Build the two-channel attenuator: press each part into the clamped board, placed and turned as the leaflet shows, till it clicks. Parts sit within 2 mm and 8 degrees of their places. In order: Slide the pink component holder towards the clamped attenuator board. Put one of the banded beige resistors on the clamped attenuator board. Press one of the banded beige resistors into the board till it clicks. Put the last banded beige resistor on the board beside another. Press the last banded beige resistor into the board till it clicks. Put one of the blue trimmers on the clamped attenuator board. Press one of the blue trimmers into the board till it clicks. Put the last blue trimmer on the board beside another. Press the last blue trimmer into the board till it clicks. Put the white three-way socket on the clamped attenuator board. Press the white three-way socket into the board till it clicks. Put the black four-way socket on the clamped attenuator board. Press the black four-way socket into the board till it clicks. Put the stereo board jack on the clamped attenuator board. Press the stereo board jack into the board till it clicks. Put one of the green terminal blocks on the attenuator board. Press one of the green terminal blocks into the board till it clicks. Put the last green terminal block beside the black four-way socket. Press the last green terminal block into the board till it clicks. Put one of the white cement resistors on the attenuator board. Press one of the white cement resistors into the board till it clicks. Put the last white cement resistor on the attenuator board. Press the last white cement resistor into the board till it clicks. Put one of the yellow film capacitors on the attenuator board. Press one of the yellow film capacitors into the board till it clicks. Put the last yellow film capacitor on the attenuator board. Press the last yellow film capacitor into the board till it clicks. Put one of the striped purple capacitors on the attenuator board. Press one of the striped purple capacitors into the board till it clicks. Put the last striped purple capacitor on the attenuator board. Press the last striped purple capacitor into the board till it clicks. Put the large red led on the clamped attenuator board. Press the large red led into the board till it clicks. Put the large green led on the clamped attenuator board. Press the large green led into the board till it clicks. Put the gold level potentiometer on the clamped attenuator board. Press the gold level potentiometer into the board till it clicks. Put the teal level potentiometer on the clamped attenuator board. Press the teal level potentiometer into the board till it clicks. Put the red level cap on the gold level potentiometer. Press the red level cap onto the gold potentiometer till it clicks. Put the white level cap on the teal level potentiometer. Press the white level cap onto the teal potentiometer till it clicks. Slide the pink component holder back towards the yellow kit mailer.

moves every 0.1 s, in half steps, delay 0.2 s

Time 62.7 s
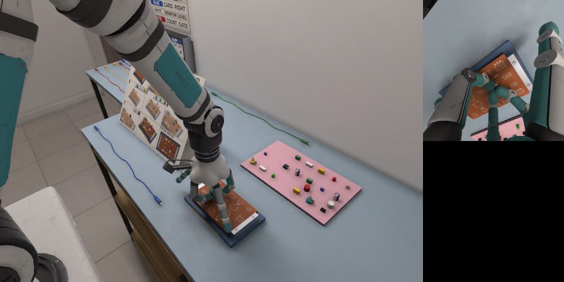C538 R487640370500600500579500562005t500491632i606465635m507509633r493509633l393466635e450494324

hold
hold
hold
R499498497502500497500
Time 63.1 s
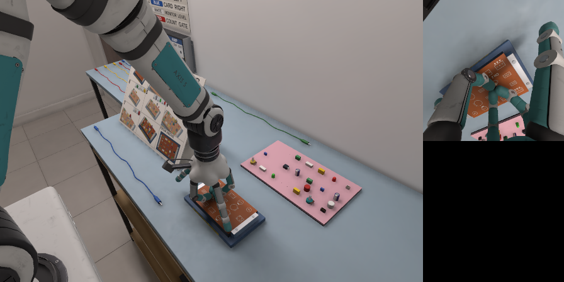C538 R487639370500600501579500562005t500491633i606465635m507509633r493509633l393466635e450494324

R498498496506500494500
R497496498506500494500
R499498497
R501500498
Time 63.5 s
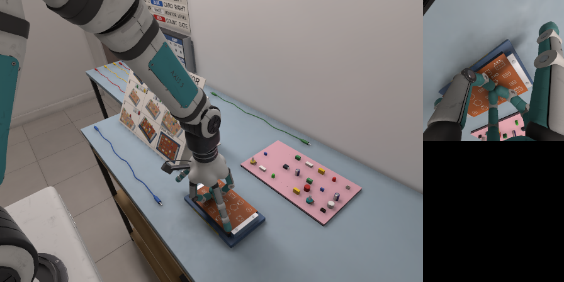C538 R487639370503600503579495562005t500491633i606465635m507509633r493509633l393466635e448493323

R501502498
R499502497
R499502497
hold
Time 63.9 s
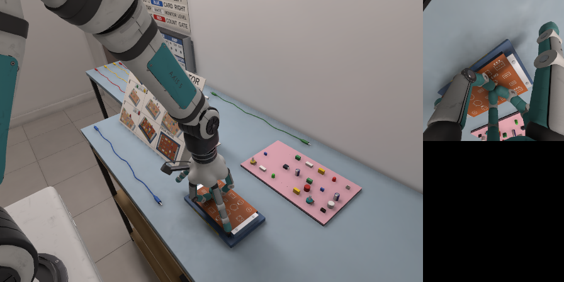C538 R487640370504600504579495562005t500491633i606465635m507509633r493509633l393466635e449493323

hold
hold
Rm499499500r501499500l499499499
Rt500499500m500499500r500499500l499500500
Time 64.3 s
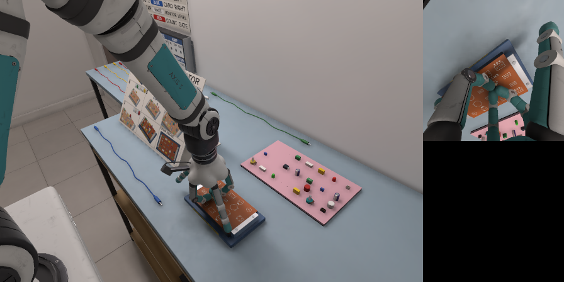C538 R487640370504600504579495562005t500491633i606465635m507509633r493509633l393466635e449493323

Rm500501500r500501500
Rm501501500r499501500
Rt500496500i502499498m502503499r498503499l497499498
Ri504499496m501502500r499502500l496498496
